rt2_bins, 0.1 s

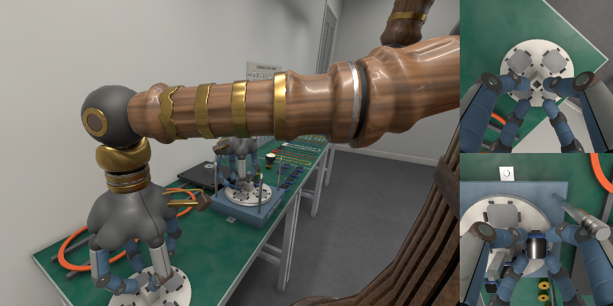R 482 3 872, 1 0 -100, 71 -70 0, 45, tips 0 -32 178, 32 0 179, 1 32 178, -31 0 178. L 433 393 872, 0 0 -100, -99 14 0, 34, tips 0 27 179, 27 0 179, 0 -27 179, -27 0 179. Camera 155 545 1205, 51 -79 -34, -84 -55 1

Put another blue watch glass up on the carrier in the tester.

0 128 128 128 128 128 128 194 128 127 128 128 128 128 128 128 128 128 128 128 128 128 128 128 128 128 210 128 128 128 128 128 128 128 128 128 128 128 128
